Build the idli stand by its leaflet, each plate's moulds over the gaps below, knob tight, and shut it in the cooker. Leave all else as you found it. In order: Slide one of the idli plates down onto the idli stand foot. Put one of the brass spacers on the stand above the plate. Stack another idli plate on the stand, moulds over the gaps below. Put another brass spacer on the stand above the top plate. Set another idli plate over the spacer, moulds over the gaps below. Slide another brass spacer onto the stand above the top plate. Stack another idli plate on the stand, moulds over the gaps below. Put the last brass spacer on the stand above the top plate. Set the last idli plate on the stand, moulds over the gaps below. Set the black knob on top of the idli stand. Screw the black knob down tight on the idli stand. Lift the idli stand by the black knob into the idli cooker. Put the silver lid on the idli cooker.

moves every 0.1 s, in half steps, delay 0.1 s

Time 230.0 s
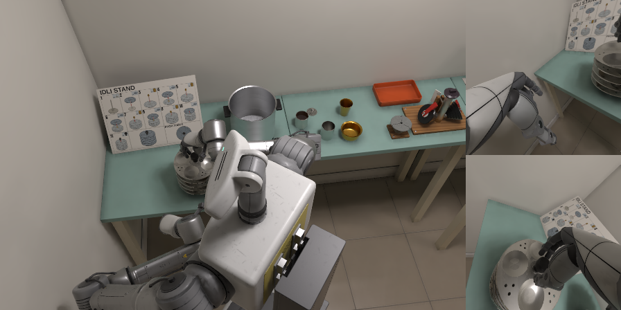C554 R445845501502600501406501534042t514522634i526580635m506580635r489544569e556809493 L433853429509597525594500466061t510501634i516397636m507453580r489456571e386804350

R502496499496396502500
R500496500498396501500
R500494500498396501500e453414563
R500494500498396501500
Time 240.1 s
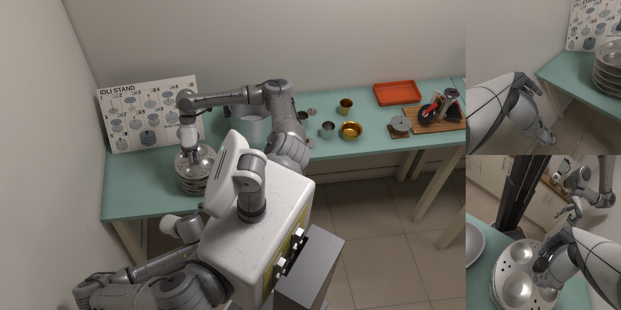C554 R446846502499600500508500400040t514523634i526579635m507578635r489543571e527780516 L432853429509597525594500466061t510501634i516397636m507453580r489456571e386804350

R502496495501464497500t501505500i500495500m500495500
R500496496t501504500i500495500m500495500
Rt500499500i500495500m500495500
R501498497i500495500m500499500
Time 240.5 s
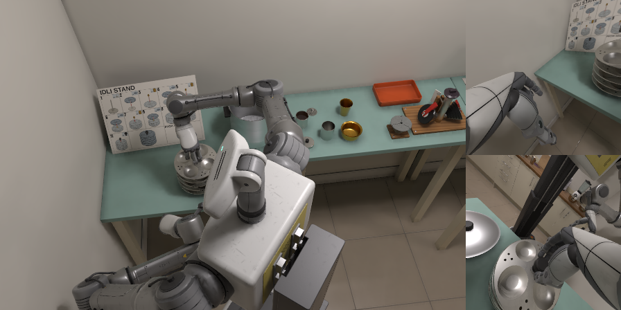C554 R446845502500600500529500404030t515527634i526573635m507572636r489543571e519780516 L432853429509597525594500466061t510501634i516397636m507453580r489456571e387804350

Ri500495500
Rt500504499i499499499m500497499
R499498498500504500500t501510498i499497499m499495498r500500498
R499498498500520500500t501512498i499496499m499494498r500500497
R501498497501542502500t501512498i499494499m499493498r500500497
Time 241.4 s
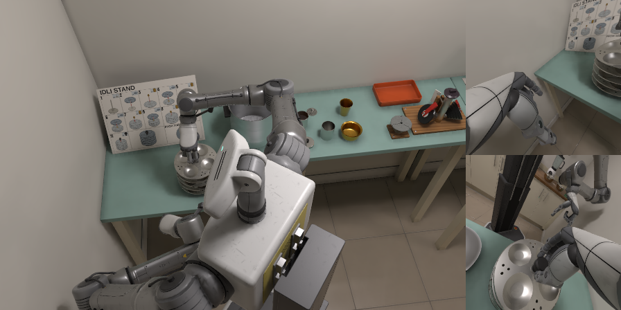C554 R445845502501600500475500403026t515528634i526570635m507571635r489543566e535779516 L432853429509597525594500466061t510501634i516397636m507453580r489456571e386804350

R500500500501606502500t501516496r500501497
R502500499501608502500t500516496r500501497
R501500497501606502500t500516496e574516475
R501500497502604504500t500516496r500501498
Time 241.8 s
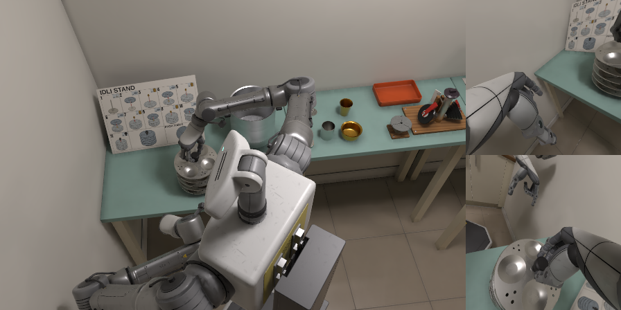C554 R445846502502600500421502439026t515528634i526570635m507571635r489544563e548777514 L433853429509596525594500466061t510501634i516397636m507453580r489456571e386804350

R501498497502606504500t500516496e548592443
R501500497501608502500t500516496r500502499
R499500498501608502500t500516496
R499498498503608501500t500516496
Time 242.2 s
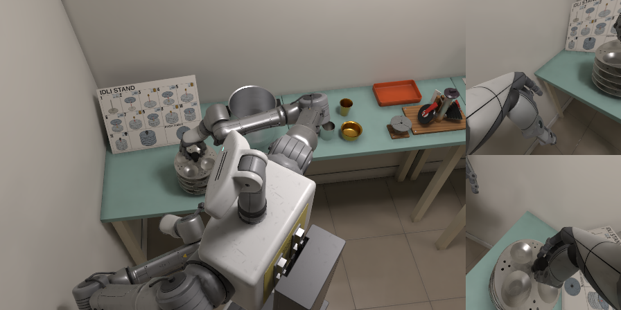C554 R445846503501600499400501507026t515528634i526570635m507570635r489546561e558792505 L433853429509597525594500466061t510501634i516397636m507453580r489456571e386804350

R499498498503606501500t500516495
R501500497502604499500t500512497i498494498m500494498
R501498497504588498500t500504499i499498499m500498499
R501498497504564498500t500500501i500501500m500501500
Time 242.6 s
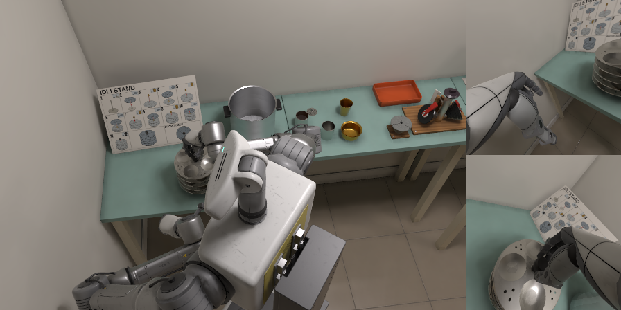C554 R445846503499600499438501578026t515528634i526570635m507570635r489547560e546819487 L432853429509597525594500466061t510501634i516397636m507453580r489456571e386804350

R501498497502534499500t500499500
R503498496502510499500i500501500m500501500
R501498497501482497500i500502500m500501500
R501498497502458499500t500498500i500504500m500503500
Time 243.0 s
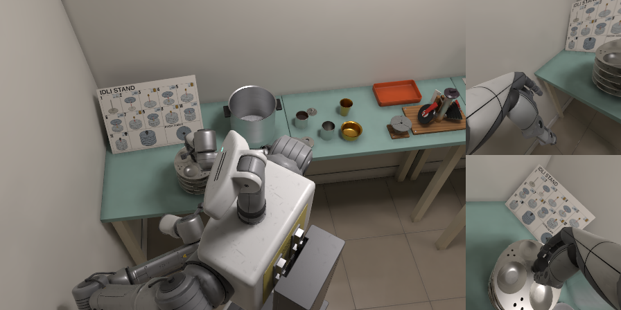C554 R445846503499600500455500589030t514526634i526571635m507572635r489547560e542822484 L432853429509597525594500466061t510501634i516397636m507453580r489456571e386804350

R501498497500430500500t499494500i500508500m500508500r500499503
R503498496500408500500t499494500r500499506
R503498496500396500500t500497500r500499506e567390576
R501498497498392501500t500501500m500501500r500499506
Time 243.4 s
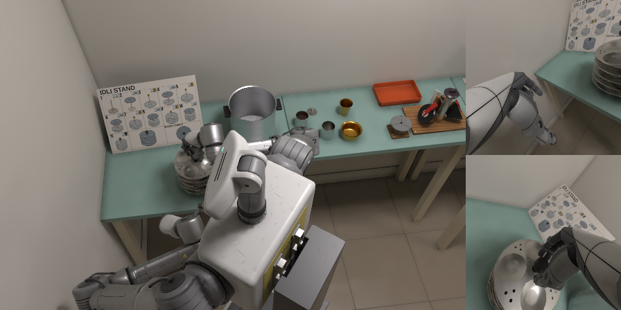C554 R445846502501600501416501554043t514520634i526579635m507579635r489546565e555807496 L432853429509596525594500466061t510501634i516397636m507453580r489456571e386804350

R501496497496392502500r500498505
R501494497496394502500
R502494499498394501500r500499502e467386565
R502496499498396501500i499500500
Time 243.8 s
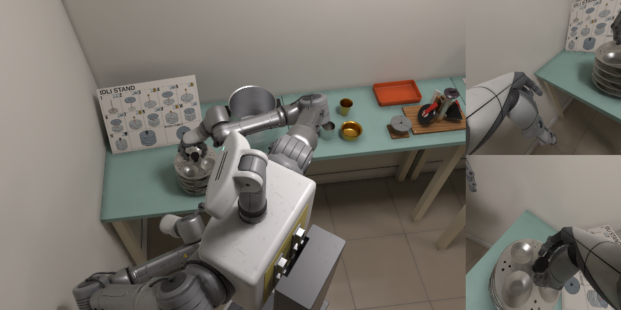C554 R445846502501600501402502482042t514522634i526580635m507580635r489543571e555781511 L432853429509597525594500466061t510501634i516397636m507453580r489456571e386804350

R501496497496396502500
R501494497496394502500
R500494496497392499500
R500494496497392499500
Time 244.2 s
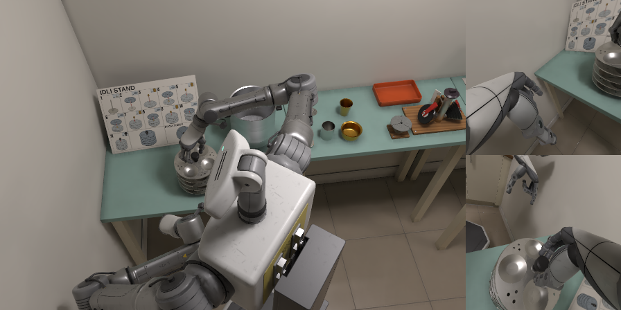C554 R446846503500600501439501421042t514522634i525580635m507580635r489543571e541775517 L432853429509597525594500466061t510501634i516397636m507453580r489456571e386804350

R499496494499392498500
R497496495499396498500t500502500i500499500m500498500
R500496496499414498500t501505500i500496500m500495500
R501496497499436498500t501505500i500496500m500495500
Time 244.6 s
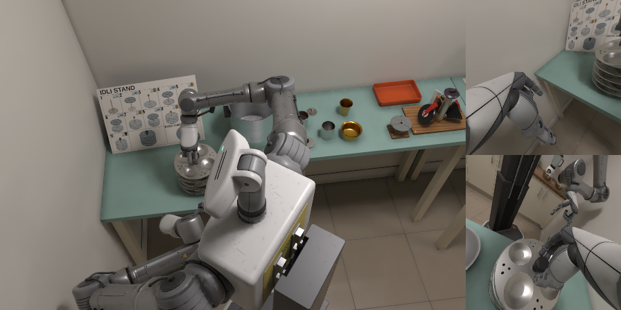C554 R445846502499600500508500400040t514523634i525579635m507579635r489543571e523778517 L432853429509597525594500466061t510501634i516397636m507453580r489456571e386804350

R503496496501464497500t501505500i500496500m500495500
Rt501504500i500496500m500495500
Rt501504500i500496500m500495500
Rt500499500i500496500m500499500
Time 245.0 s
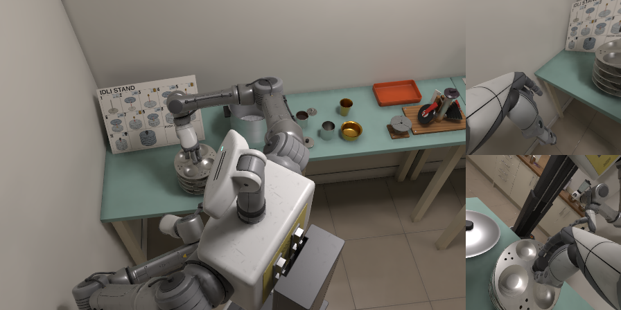C554 R446845503500600500529500404030t515527635i525574635m507573636r489543571e519778517 L432853429509597525594500466061t510501634i516397636m507453580r489456571e386804350

Ri500495500
Rt501508498i500498499m500496498
R499500498500502500500t502515497i500497499m500493498r500500497
R499500498500520500500t502515497i499496499
R501498497500544500500t501513497i499495499r500500497
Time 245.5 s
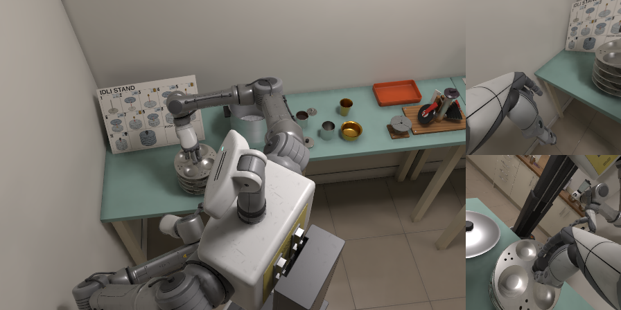C554 R445846503500600500528500404027t515529634i526572635m507572635r489543569e519778517 L432853429509597525594500466061t510501634i516397636m507453580r489456571e386804350

R503498496501572502500t501514496i499493498m499492497r500500497
R501498497501592502500t501515496r500500497
R501498497500604500500t501517496i499493498m499491497r500500497e590488498
R501498497500606500500t501517495i499492498r500501497
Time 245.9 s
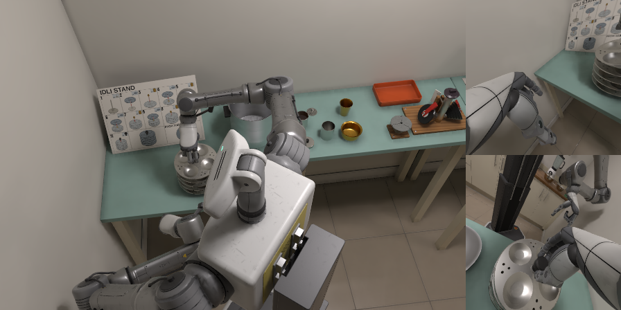C554 R445846503500600500475500403026t515529634i526572635m507572635r490543566e534777517 L433853429509597525594500466061t510501634i516397636m507453580r489456571e386804350

R501500497501608502500t501517495r500501497
R502500499501608502500t501517495r500501497
R501500497501606502500t501517495
R501500497501606502500t501517496r500501498e563548465
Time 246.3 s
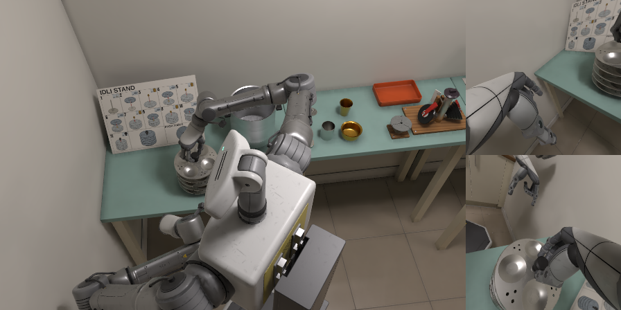C554 R446846503502600500416501446026t515529634i526572635m507572635r489545562e551775514 L432853428509596525594500466061t510501634i516397636m507453580r489456571e386804349

R500498496502606504500t501517496
R499498498502606504500t501517495r499502499
R499500498504606503500t501518495
R499500498503608501500t501518495
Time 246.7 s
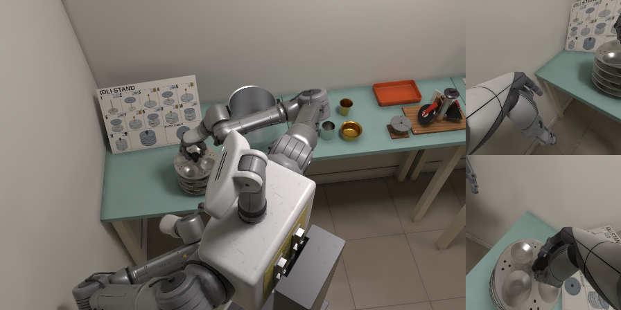C554 R445846502501600499400501507026t515529634i526572635m507571635r489546560e558789507 L432853429509597525594500466061t510501634i516397636m507453580r489456571e386804350

R499498498502610499500t501518495
R500498500502604499500t501513497i499494499m500494498
R500498500504586498500t500505499i500498499m500498499
R501498497504564498500t500500499i500501500m500501500
